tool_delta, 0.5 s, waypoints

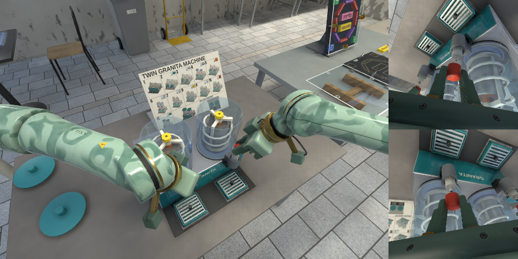R 128 429 308, -42 88 24, -50 0 -87, 23. L -24 425 219, 24 88 41, -87 0 50, 23. Base. Head 0 49. Camera 656, 0 75 66, 100 0 0

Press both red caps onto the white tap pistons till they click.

R503500506500500500477 L504502508500500500490 B500500500 E500500
